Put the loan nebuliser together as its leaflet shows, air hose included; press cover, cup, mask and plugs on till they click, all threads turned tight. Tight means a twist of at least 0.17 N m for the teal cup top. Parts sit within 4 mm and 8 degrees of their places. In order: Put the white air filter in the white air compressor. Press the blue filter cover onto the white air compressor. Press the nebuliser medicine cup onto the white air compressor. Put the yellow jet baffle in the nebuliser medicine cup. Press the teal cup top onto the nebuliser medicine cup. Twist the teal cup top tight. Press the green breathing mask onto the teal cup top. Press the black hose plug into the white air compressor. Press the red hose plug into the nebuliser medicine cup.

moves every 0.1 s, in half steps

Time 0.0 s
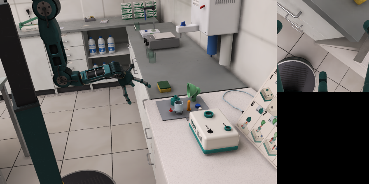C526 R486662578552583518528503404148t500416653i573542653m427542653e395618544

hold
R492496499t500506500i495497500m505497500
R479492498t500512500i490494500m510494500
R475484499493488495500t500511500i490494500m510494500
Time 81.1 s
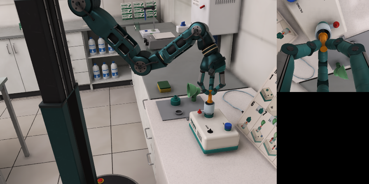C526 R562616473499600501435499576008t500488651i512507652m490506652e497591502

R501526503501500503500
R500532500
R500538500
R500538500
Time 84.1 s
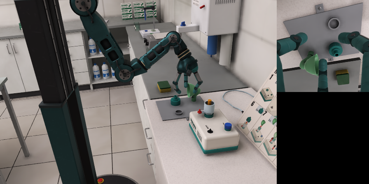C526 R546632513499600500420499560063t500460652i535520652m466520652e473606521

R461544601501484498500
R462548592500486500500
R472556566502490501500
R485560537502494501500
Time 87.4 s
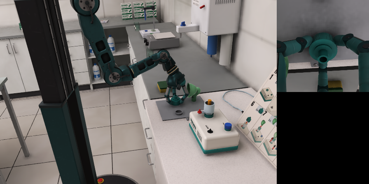C526 R537659536500600500413500549043t500470652i526515652m474515652e460610524

R507466483
R516456459500502500500
R525450437500504500500
R531446422500506500500
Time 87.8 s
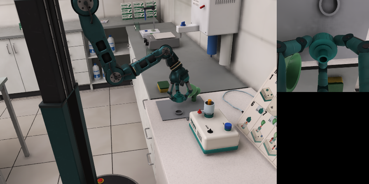C526 R540649527500600500414500550043t500470652i526515652m474515652e462610523

R535444415500506500500
R536444413500506500500
R534444414500508500500
R534442412498508499500
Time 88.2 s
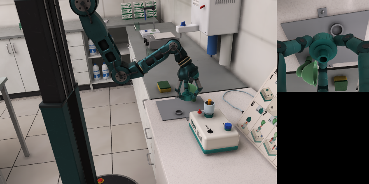C526 R548638509500600501416500555043t500470652i526515652m474515652e471607519

R534442414497506501500
R534444414499506502500
R534444412500508500500
R534444412498508499500
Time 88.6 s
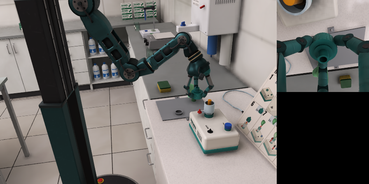C526 R554627494500600501419499558043t500470652i526515652m474515652e483602512

R534442412498506499500
R533446416500506500500
R528466427500506500500
R522500450
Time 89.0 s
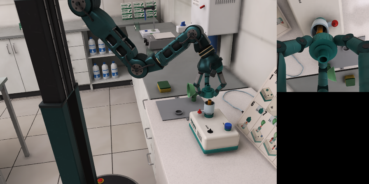C526 R561617475500600501422499562043t500470652i526515652m474515652e493594503

R512522470498502499500
R504524489
R500514500
R499506502
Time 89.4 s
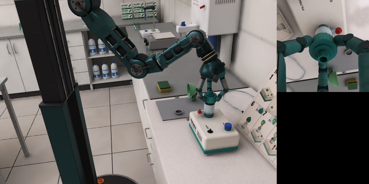C526 R562621473500600500422500562043t500470652i526515652m474515652e493594502

hold
hold
R498510499
R497518501
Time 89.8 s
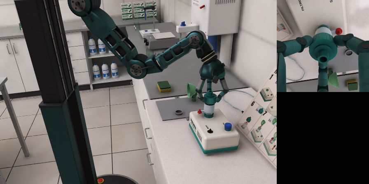C526 R562622473500600500422500562043t500470652i526515652m474515652e492594502

R499522502
R499518502
hold
hold
hold
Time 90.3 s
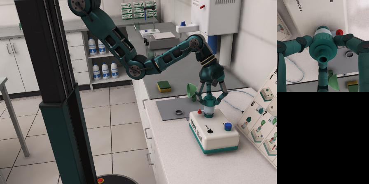C526 R562625473500600500422500562043t500470652i526515652m474515652e491595502

R500502500500538500500
R500502500500578500500
R500502500500598500500
R500502500500598500500
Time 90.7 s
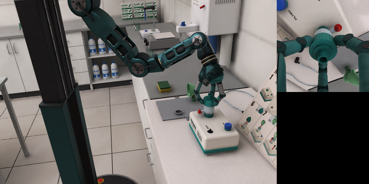C526 R562625473500600500455500590043t500470652i526515652m474515652e495593504

R500502500500598500500
R500502500500598500500
R500502500499598502500
R500502500499592502500
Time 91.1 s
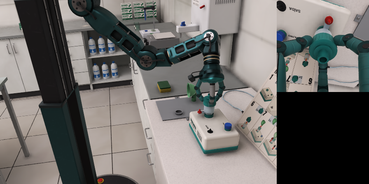C526 R562626473500600500523500597043t500470652i526515652m474515652e504585504

R500502500500560500500
R501502498500524500500i486491494m513491495
hold
hold
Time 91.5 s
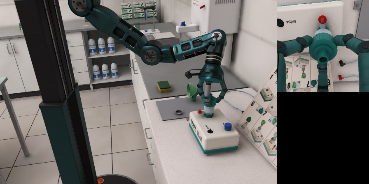C526 R562626473500600500549500587043t500470652i526515652m474515652e507580503

Rt500508498i489493496m510493497
R500500500t500503499i496497499m504498499
Rt500499500i501500500m499500500
R500500500500492500500t500499500
R500500500500460500500t500498500i501501500m499501500
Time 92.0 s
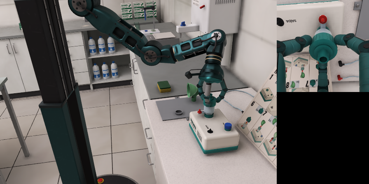C526 R562625473500600500547500588047t500469652i528516652m473516652e507581503

R500500500500426500500t500498500i502501500m498501500
R500500500500408500500t500497500i502501500m498501500
R501500498500404500500t500499500m498501500
R501500498501404498500t500499500
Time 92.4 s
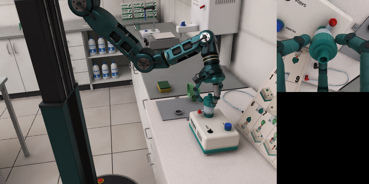C526 R562626473499600500490500599051t500466652i530517652m471517652e500589505

R501500498501404498500t500499500i501501500m499501500
R500500500500402500500
R500500500500410500500t500499500
R501500498499442497500t500499500
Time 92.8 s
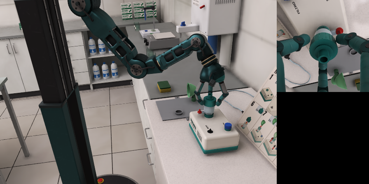C526 R562626473499600500426500567054t500465652i531518653m470517652e492594503

Rm499500500
hold
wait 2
Rt500502500i497499500m502499500
R497502501t500504500i496497500m504498500
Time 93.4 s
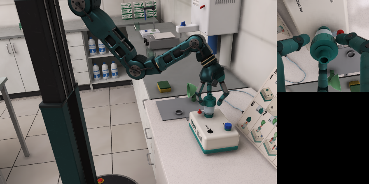C526 R562626473500600500423501564054t500464652i531518653m469518652e491595502

hold
Rt500504500i496497500m504498500
Rt500504500i499500500m500500501
R502500501502506501500t500504501m499500500
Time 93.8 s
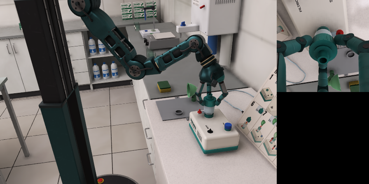C526 R562626473500600500424501564047t500470652i528516653m472516653e491596503

R500500500502536501500t500501500i496497499m504498499
R500502500499570502500t500505498i489494496m510494496
R500502500499588502500t500510496i483490493m516491494
R500500500500592500500t500511496i483490493m516491494
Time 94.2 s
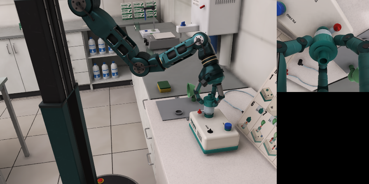C526 R562626473500600501462499593044t500471652i526515652m473515652e495593504

R500500500498594499500
R500500500497594501500
R500500500499592502500
R501500498500586500500
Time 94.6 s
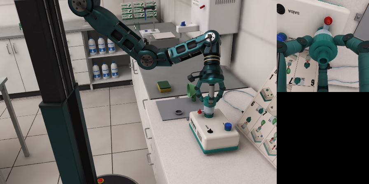C526 R562626473500600500527500596043t500471652i526515652m474515652e503586504

R501498498500556500500
R501498498500522500500
R501498498500504500500
hold
Rt500508497i488493495m511494496
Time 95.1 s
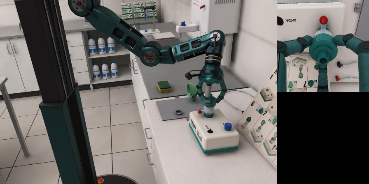C526 R562626473500600500544500590044t500471652i527516652m473515652e506582503

Rt500503499i496498499m504498499
Rt500499500i501500500m499500500
Rt500499500m499501500
R501498498500494500500t500498500i501501500m498501500
R500498500500462500500t500497500i501501500m498501500
R500500500500430500500t500496500i502501500m497502500
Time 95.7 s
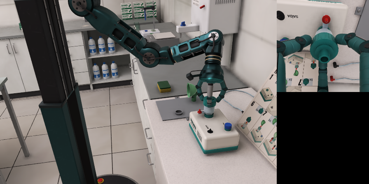C526 R562626473500600500534500594049t500468652i530517653m471517652e505583504

R499502502500412500500i502501499m498501500
R499500502500408500500t500498500
R500500500500406500500i501500500
R500500500500406500500t500499500
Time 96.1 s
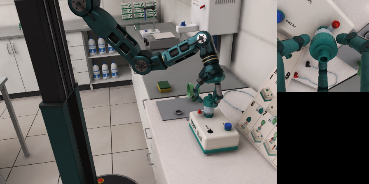C526 R562626473499600500463500593054t500465652i531518652m469518652e497591504

R500502500500406500500
R500500500501414498500
R501500498501446498500
R499500497500478500500
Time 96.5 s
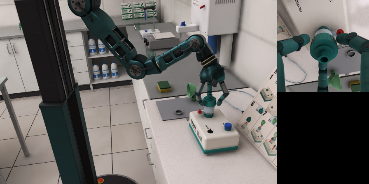C526 R562626473500600500423500564055t500465652i531518653m469518652e492595502

R498500499500496500500
hold
hold
R500502500t500502500i497498500m502499500
Rt500505500i495497500m504497500
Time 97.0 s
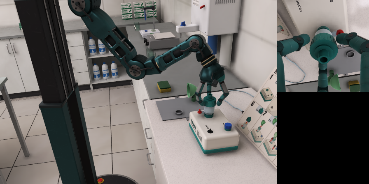C526 R562626473500600500423500564054t500465652i531518653m470518652e491595502

R500502500
Rt500504500i495497500m504498500
Rt500504500i500500499m500500499
R500502500500506500500t500504500i500500499m500500499
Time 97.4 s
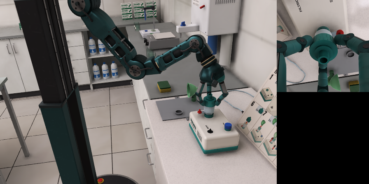C526 R562626473500600500423500564046t500470652i528516653m472516652e491595502

R500502500500536500500t500501500i496498499m503498499
R500500500500570500500t500505498i489494497m510494497
R499500502500590500500t500509496i484491494m516491495
R500500500500594500500t500512496i483490494m517491494
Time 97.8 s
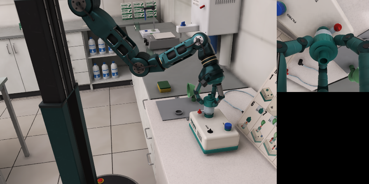C526 R562626473500600500455500589044t500471652i527516652m473515652e495593504

R500500500499594502500t500511496i483491493
R500500500499592502500
R500500500500592500500
R500500500500586500500
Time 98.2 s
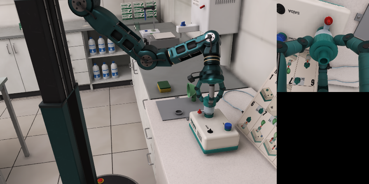C526 R562626473500600500519500598043t500472652i527515652m473515652e503586504

R500500500499558502500
hold
hold
hold
R501498498t500505498i491495497m508496497
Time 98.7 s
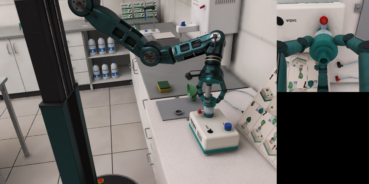C526 R562626473500600500544500590043t500472652i527515652m473515652e506582503

Rt500499500i499500500m501500500
Ri501500500m499500500
R500498500500494500500t500498500i501501500m499501500
R500498500500464500500t500498500i501501500m498501500
R502500501501430498500t500497500i502501500m498501500
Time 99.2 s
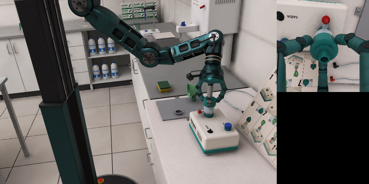C526 R562626473500600500535500594048t500469652i529517653m472516652e505583503

R499500502500410500500t500497500i503501500m498501500
R499500502500406500500t500497500i501501500
R500500500500406500500t500497500
R500502500501408498500
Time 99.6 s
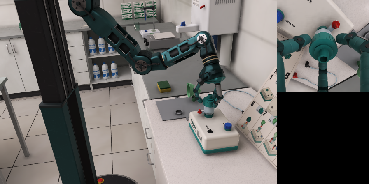C526 R562626473499600500462499593054t500465652i531518653m470517652e497591504

R501500498501408498500
R499500497499414497500m499500500
R499500497498444499500
R500500500500478500500
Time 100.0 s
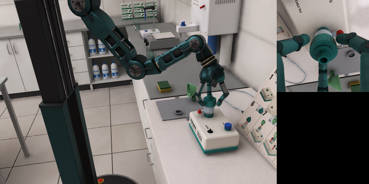C526 R562626473500600499423500564054t500465652i531518653m469518652e491595503

hold
hold
R497502501t500502500i497498499m502499500
R497504501t500504500i495497499m504498500
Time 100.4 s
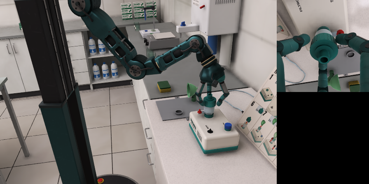C526 R562626473500600500423500564052t500466652i530517652m470517652e491595502

R498502499t500504500i495497500
Rt500504500i496498500m504498500
Rt500504500i501501500m501500500
R502500501500506500500t500504501
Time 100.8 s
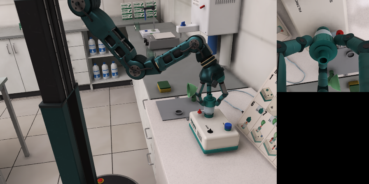C526 R562626473500600500423500564046t500470652i527516653m472516653e491595502

R500502500500536500500t500501500i498499499m502499499
R500502500500570500500t500504498i491495497m509495497
R500500500500590500500t500508496i485491495m514492495
R500500500500594500500t500511496i483491494m517491494
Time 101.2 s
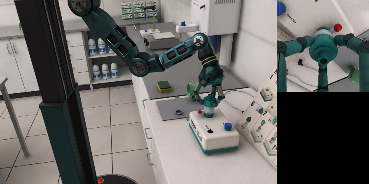C526 R562627473500600501463499593044t500471652i527515652m473516652e495593504

R500500500499594502500
R500500500499594502500
R500498500500594500500
R500498500498586499500
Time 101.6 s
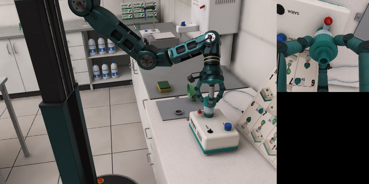C526 R562627473500600501528499596043t500472652i527515652m473515652e503586504

R500498500497556501500t500510496
hold
hold
R501498498
Rt500508497i488493496m512493496
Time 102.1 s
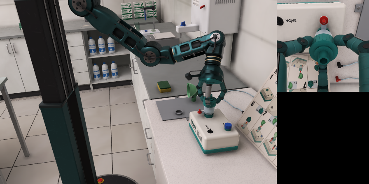C526 R562627473500600500543500590043t500472652i527515652m473515652e506582503

Rt500503499i496498499m504498499
R501496498t500499500i501500500m499500500
Rt500499500m499501500
R500498500500494500500t500498500i501501500m499501500
R500500500500464500500t500497500i501501500m498501500
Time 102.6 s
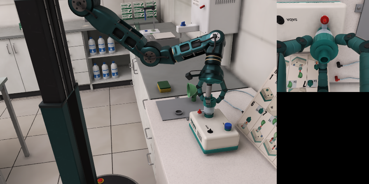C526 R562626473500600500540500592048t500470652i529517653m472516653e506582503

R501500503502430501500t500496500i502501500m497502500
R499502502502410501500i502501499m498501500
R500500500500406500500t500498500i501500500
R498500499499408497500t500498500
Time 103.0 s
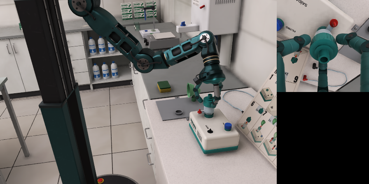C526 R562626473499600500479500598053t500466652i531518652m469518653e499589504

R500500500501408498500
R498502499500406500500
R500500500500412500500
R500500500500444500500
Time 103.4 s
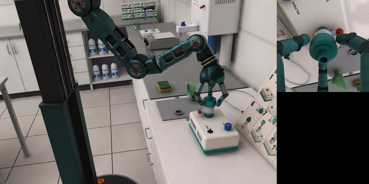C526 R562626473499600500429500571054t500465652i531518653m469518653e492595503

hold
hold
hold
R498502499t500504501i495497500m505497500
hold
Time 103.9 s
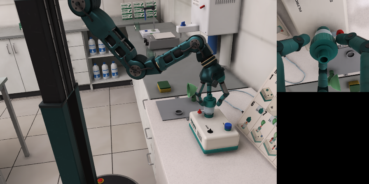C526 R562626473500600500423500564054t500465652i531518653m470518653e491595502

Rt500504500i495497500
Rt500506500i499500500m501500500
Rt500506500
R500502500500506500500t500501500i498499499m502499499
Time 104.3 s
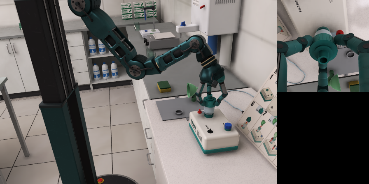C526 R562626473500600500423500564046t500471653i528516653m472516653e491595502

R500502500500536500500t500504498i491495497m509495497
R500502500500570500500t500508496i485492494m515492494
R500500500500590500500t500512495i483490493m518490493
R500500500500594500500
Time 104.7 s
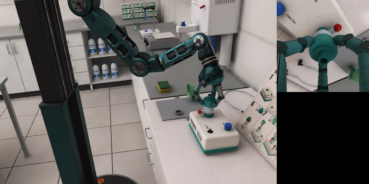C526 R562627473500600501455499589043t500472652i526515652m473516652e495593504

R500500500498592499500
R500500500497592501500
R500500500499594502500
R500500500500588500500i484491494m517491494
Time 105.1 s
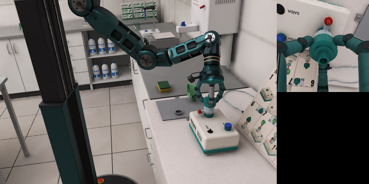C526 R562627473500600500527500596043t500472652i526515652m473516652e503586504

R501498498500558500500
hold
Ri482491493m515493494
hold
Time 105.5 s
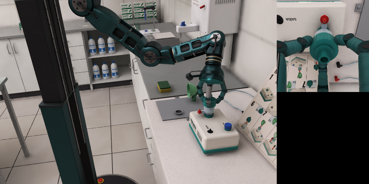C526 R562627473500600500542500591043t500471652i527516653m475515652e506582503

Rt500509497i486493495m511495496
Rt500503499i495497499m504498499
R497496501t500499500i501500500m499500500
Rt500499500
Rt500498500i502501500m499501500
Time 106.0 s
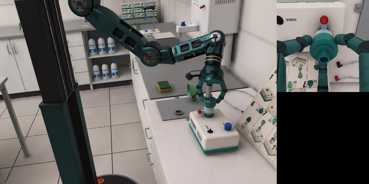C526 R562626473500600500543500590047t500469652i529517653m472516653e506582503

Rt500498500i502501500m499501500
Rt500494500i505503500m496502500
R500494500497500490500t500489500i508505499m490506499
R497484501493500480500t500488500i509505499m489506499
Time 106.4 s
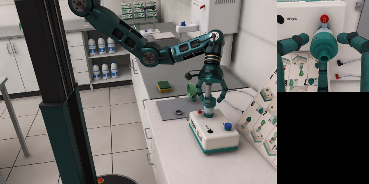C526 R562625473504600499543499590062t500461653i535520653m466519652e506583503

R491470505486500464500m492505500
R485458516485500451500
R465474540489500446500
R447498565497498447500
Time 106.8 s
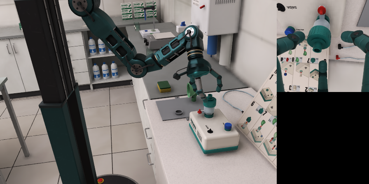C526 R560619476532594491543494590074t500455652i539523652m461523653e492596508

R436518582504496457500
R437524589511496468500
R442528593514494475500
R449530596515494482500
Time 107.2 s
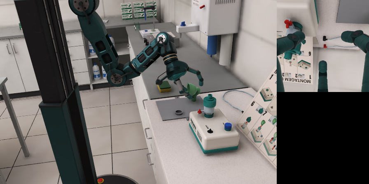C526 R546624497557582498536477591074t500455652i539523652m461523653e467609516

R459532600514494486500
R468532603512496485500
R476534606509496482500
R482532607507496477500
